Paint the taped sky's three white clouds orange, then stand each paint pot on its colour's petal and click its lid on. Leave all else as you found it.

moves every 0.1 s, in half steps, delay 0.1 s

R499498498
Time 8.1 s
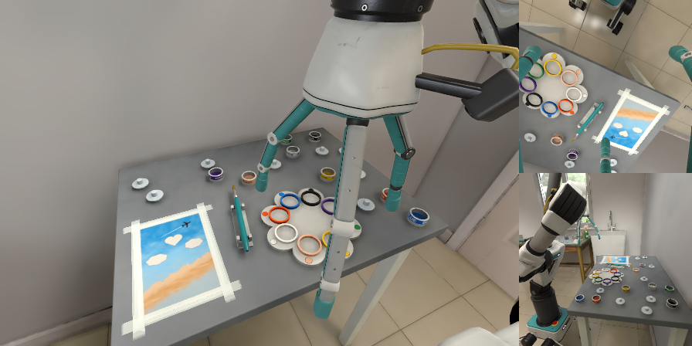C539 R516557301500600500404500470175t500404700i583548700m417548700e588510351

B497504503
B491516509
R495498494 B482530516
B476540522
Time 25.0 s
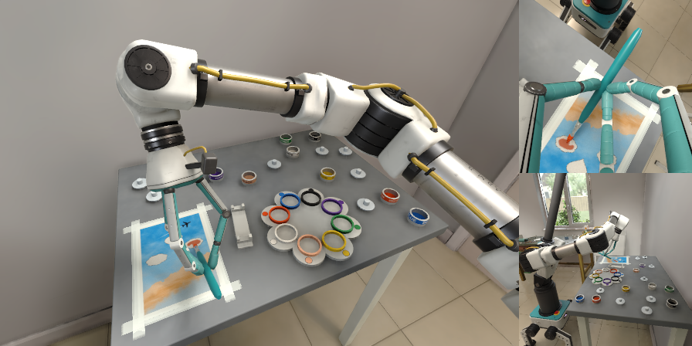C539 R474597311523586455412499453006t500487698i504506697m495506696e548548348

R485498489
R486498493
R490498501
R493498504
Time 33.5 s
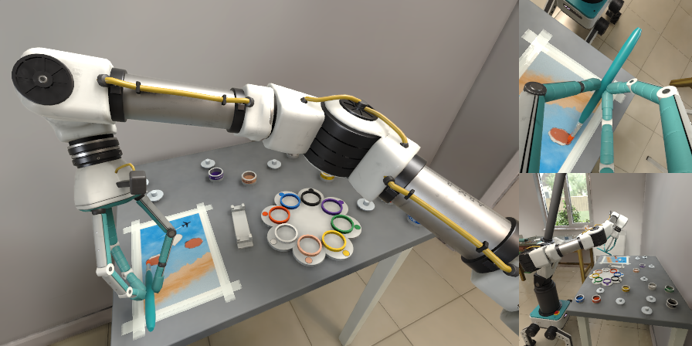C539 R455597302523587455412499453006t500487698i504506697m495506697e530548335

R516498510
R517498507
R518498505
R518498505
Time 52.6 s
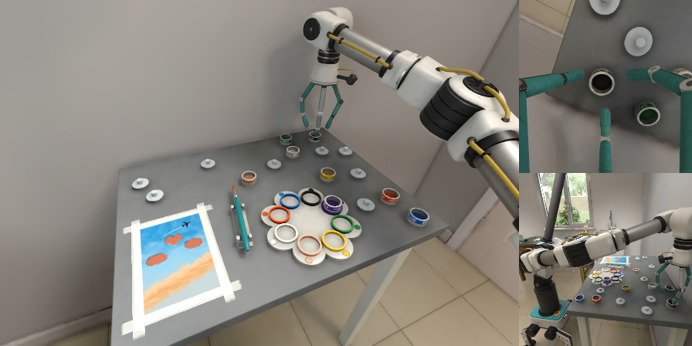C539 R547601440500600499405500470064t500461700i533519699m467519699e589549359

hold
R499502496
hold
hold
hold
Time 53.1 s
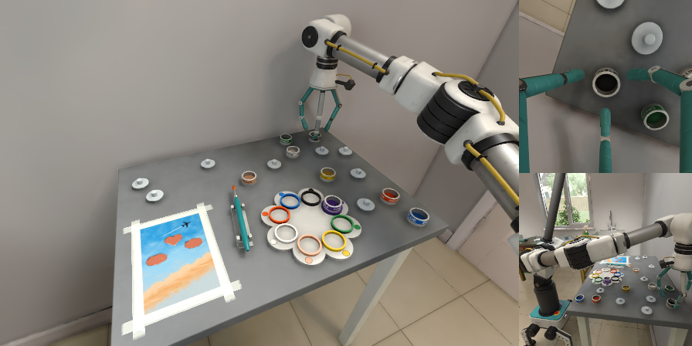C539 R547603440500600500405500470064t500461700i533519699m467519699e590550360

hold
hold
R501496492
hold
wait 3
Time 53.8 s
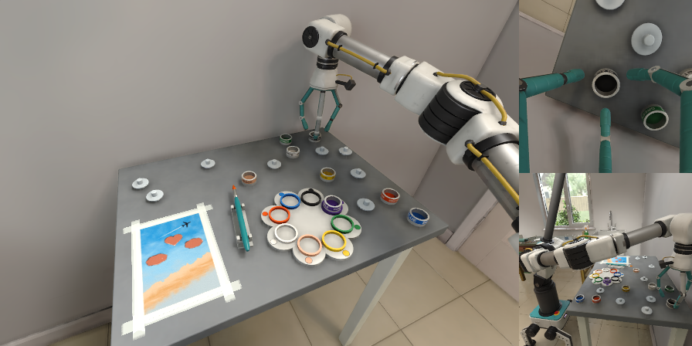C539 R547603440500600500405500470064t500461700i533519699m467519699e591550360

R498512494500498500500t500506500i495497500m505498500
R498524494t500512500i490494500m509495500
R499526496t500513500i490494500m510494500
Rt500506500i490494500m510494500
R500502494t500506500i496498500m504498500
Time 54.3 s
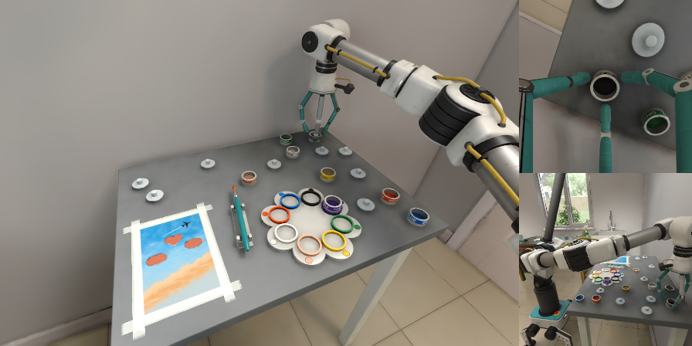C539 R547606440500600500405500469041t500474700i524513699m476514699e592552360

R500498494i497498500m504498500
Rt500506498i494497498m505497498
R499496496t500510497i487492496m513492496
R499482493t500513495i482489493m517489493
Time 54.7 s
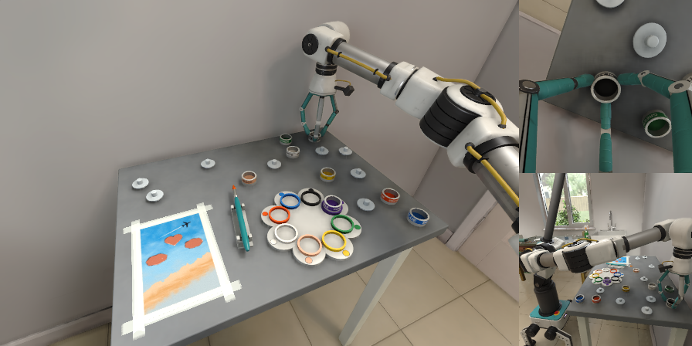C539 R547607440500600500405500469035t500477700i521512699m479512699e592552360

R498462486m517490494e486482496
R492440464i483490494e509470492
R486428438
R479440404t500512497i483491494
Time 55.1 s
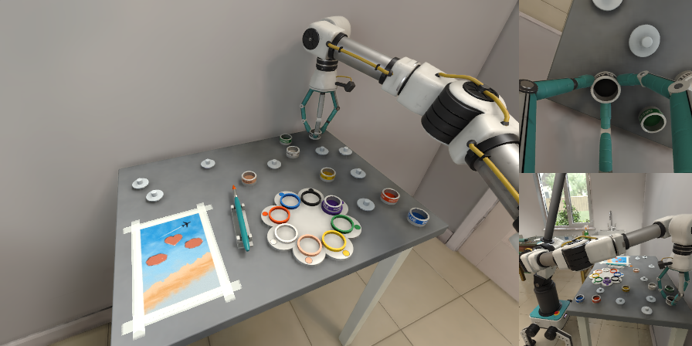C539 R547601437500600500405500469033t500477698i520512699m480512699e595548359

R474460379
R472478365e583494488
R469488359e573496486
R468492358e560498487
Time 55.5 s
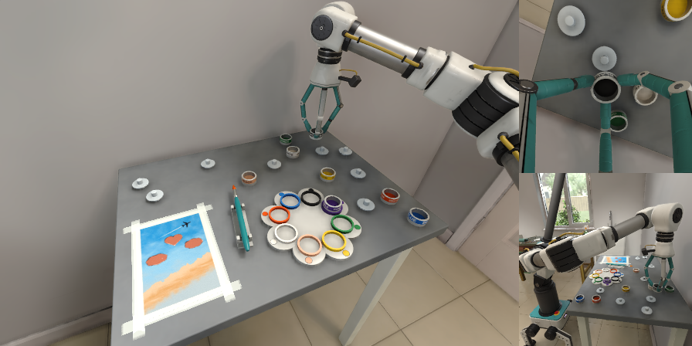C539 R543594418500600501405501469033t500477699i520512699m480512699e610545357

R467492356e548496488
R468494358e536496490
R468492358e528490489
R467494359
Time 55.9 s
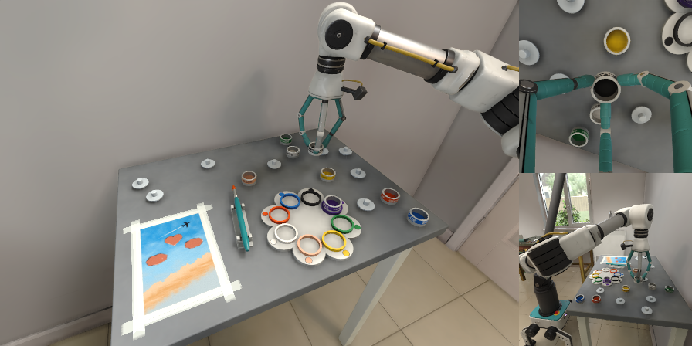C539 R538593398500600501405501469033t500477699i520512699m480512699e617544355

R468496360
R470512369
R473528385
R481540418e508508501
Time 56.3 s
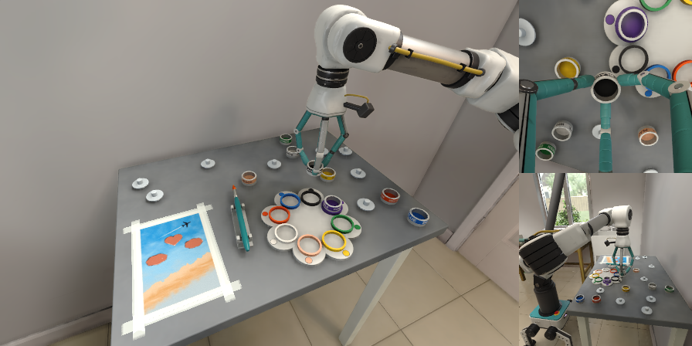C539 R533594372500600501405501469033t500477699i520512699m480512699e620542354

R490544453
R496530480m517492494
hold
hold
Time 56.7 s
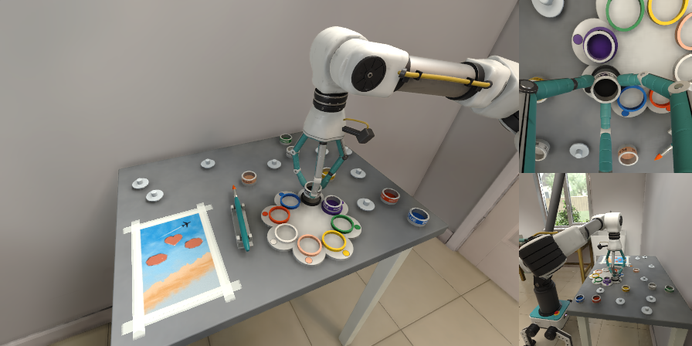C539 R531600365500600500405500469033t500477699i520512699m480512699e620543354

hold
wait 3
R499498498
R498498501
hold
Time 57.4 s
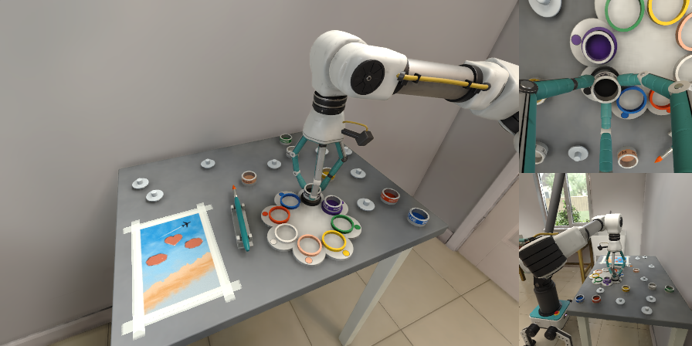C539 R531601365500600500405500469033t500477699i520512699m480512699e620544354

R499498498i482492494
hold
hold
R500502497
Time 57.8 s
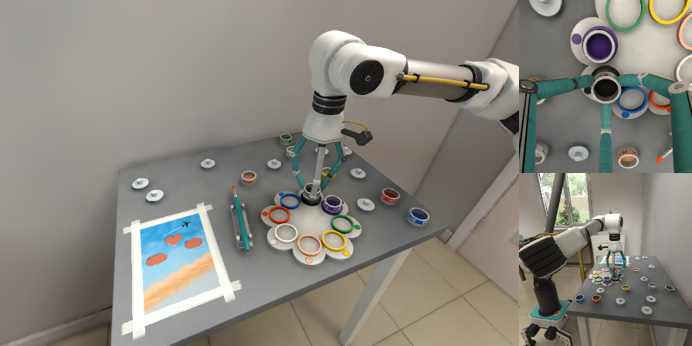C539 R531601365500600500405500469033t500478699i520512699m480513699e620544354

R500506497
R500512497
R499512498
R499512498
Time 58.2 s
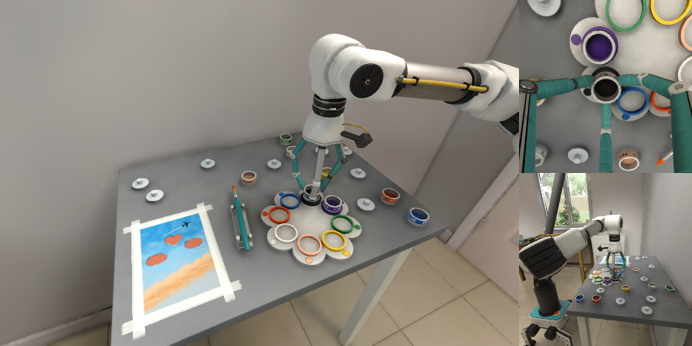C539 R531603365500600500405500469033t500478699i520512699m480513699e621545354

R499508498
R500504497
hold
hold
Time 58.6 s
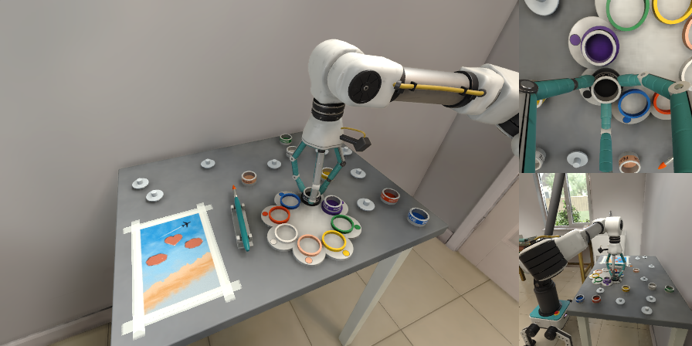C539 R531604365500600500405500469034t500478698i520513699m480513699e621546354

Rt500508498i487493496m514493496
Rt500503500i495497499m505498499
R499496498t500499500i501500500m499500500
R499492498t500499500i501501500m499501500
R499480498t500498500i501501500m499501500
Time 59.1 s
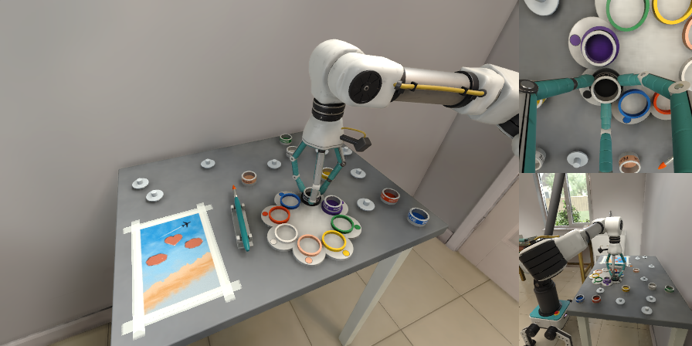C539 R531604365500600500405500469036t500477699i521513699m479513699e621546354

R497462503t500498500i502501500m498501500
R496440522t500494500i505503500m495503500
R493428546t500489500i510505500m490505500
R489436579501502502500t500489500i509505500e469484504
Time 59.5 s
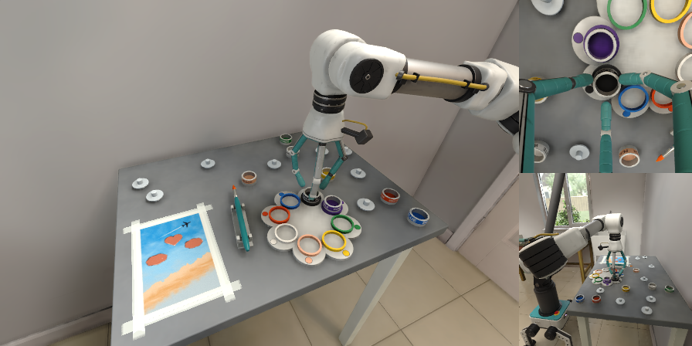C539 R531598367500600500405500469045t500472699i525515699m475515699e619543354

R486454605m494503500e460494509
R485476622504500502500i503501500e455504513
R483492629e445510516
R483498632506500500500e439512516
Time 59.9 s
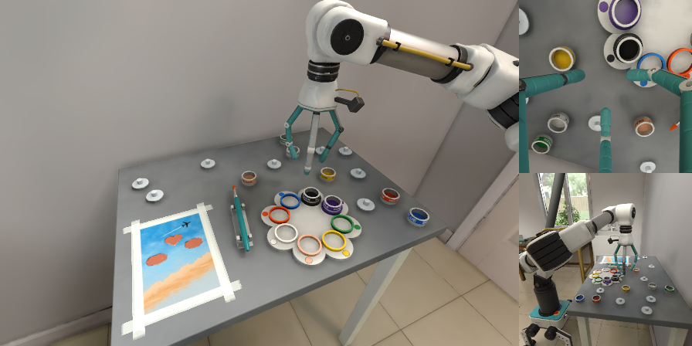C539 R528591385499600500405499469063t500463699i533519699m467519699e612542355

R484500634e431514515
R484500634506500500500e421510513
R484500631506500500500t500499500
R483502632507500502500
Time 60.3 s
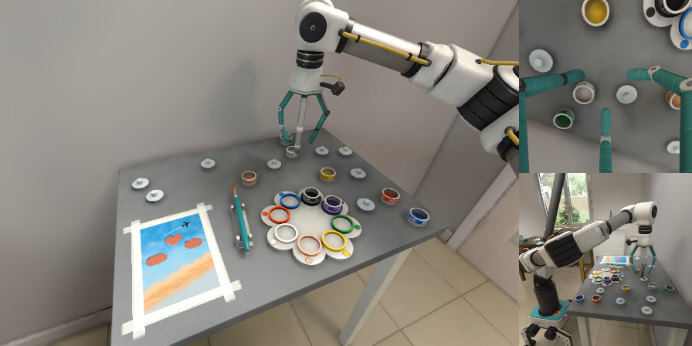C539 R525591408499600501405499469063t500462699i533519699m467519699e599543357

R483508629
R484528615
R488546593506500500500
R492556560
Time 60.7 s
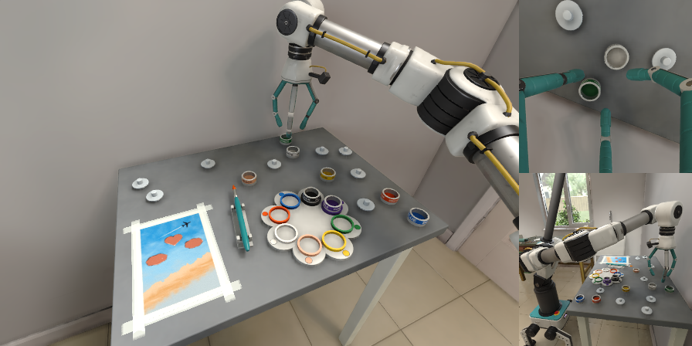C539 R522594429498600502405499469064t500462699i533519699m467519699e580546358

R496550532
R499532511
hold
hold
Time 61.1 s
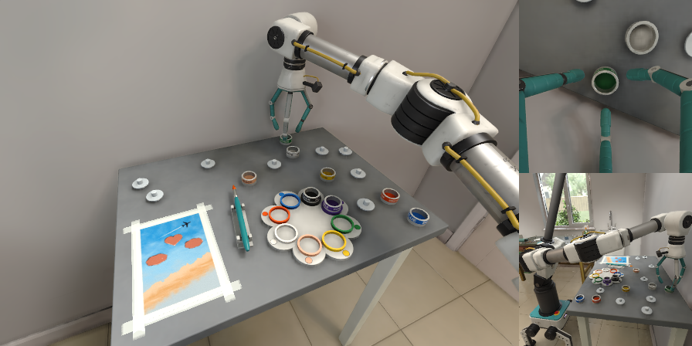C539 R522602435498600504405499469064t500462699i533519699m467519699e576549358

hold
hold
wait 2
R502498493
hold
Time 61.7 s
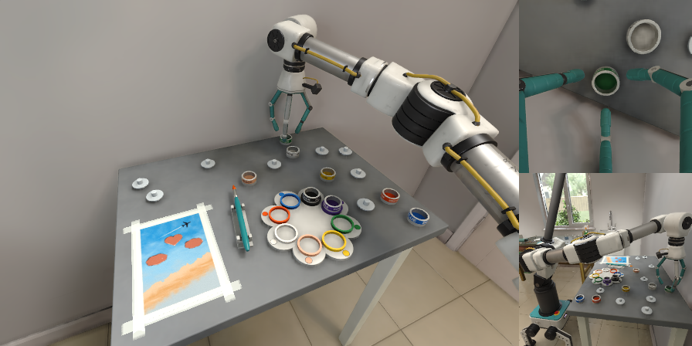C539 R522602436498600505405499469064t500462699i533519699m467519699e577550358

hold
hold
hold
R500514494t500505500i495497500m504497500e496506501
R500528494t500510500i490494500m509494500
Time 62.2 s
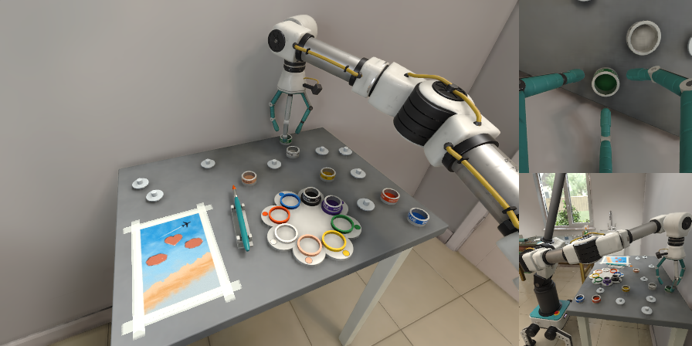C539 R522603435498600505405499469062t500463699i532519699m468519699e578550359

R500528494t500511500i490494500m510494500
R499516496t500511500i490494500m510494500
Rt500502500i496498499m504498499
Rt500507498i490494497m509495497
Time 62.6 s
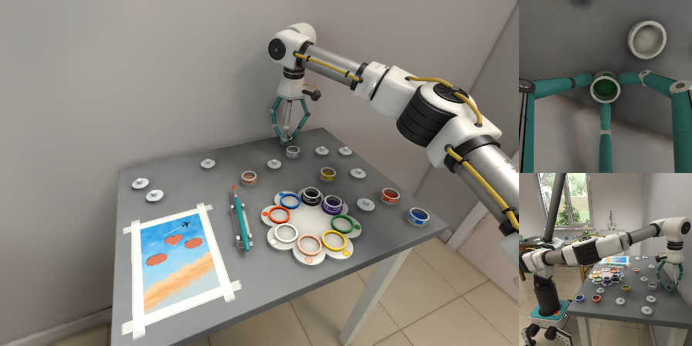C539 R522607435498600505405499469037t500475699i521512700m478512699e580551359

Rt500511497i485491495m515492495
R499494496t500513497i483491495m516491495
R499482493
R501464489i484491495
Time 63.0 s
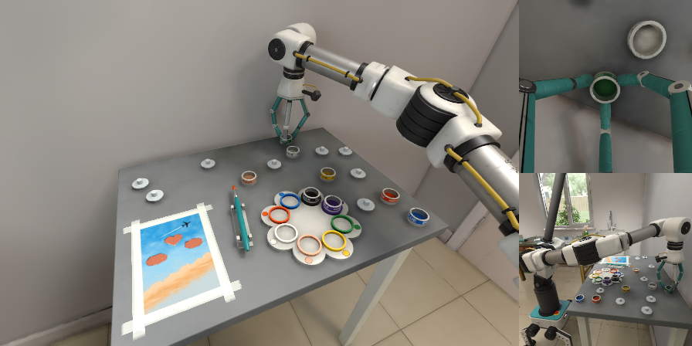C539 R522606435498600505405499469034t500476698i519512699m479512698e579551359

R506442471m516491495
R512428447
R521436415500498500500e582470500
R527454388
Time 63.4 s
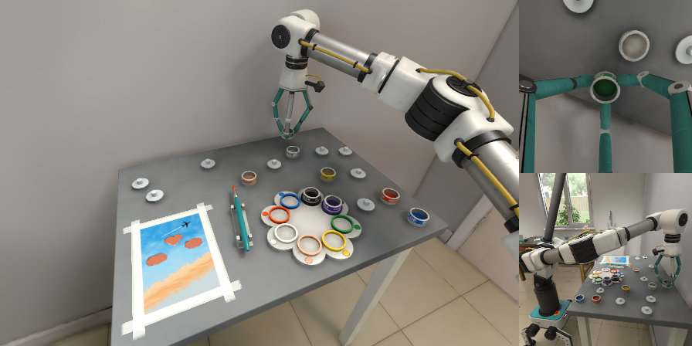C539 R524596429498600505405500469034t500476698i519512699m479512698e587546359

R531476372500496500500
R531488366
R530492364497496500500e600502487
R530494364497496500500e589498483
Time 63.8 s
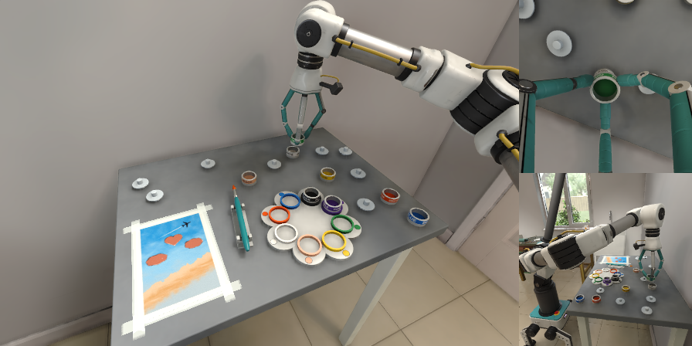C539 R529594408498600506405500467034t500476698i519512699m479512698e607545357

R530494364497496500500e579496481
R532496363497496500500e574500481
R530494364497496500500e568502480
R530494364497496500500e559500480
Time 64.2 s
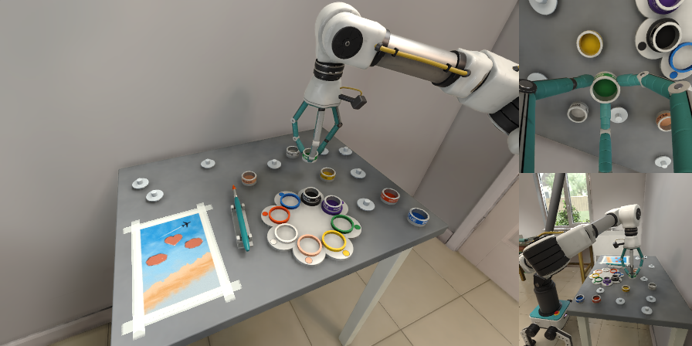C539 R534593385497600506406500465034t500476698i519512699m479512698e621544354

R530494364497496500500e557494477
R530494364499496498500
R531496366499496498500
R530500370497496500500m516492495
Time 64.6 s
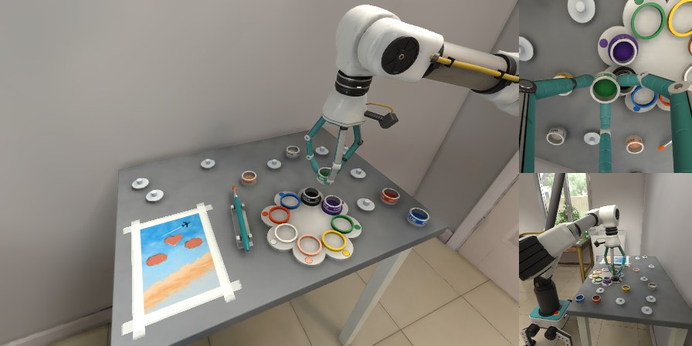C539 R539592366497600506407500463034t500476698i519512699m479512698e628542351

R528516380497496500500e541502483
R524534397e535506485
R516546430
R507546459
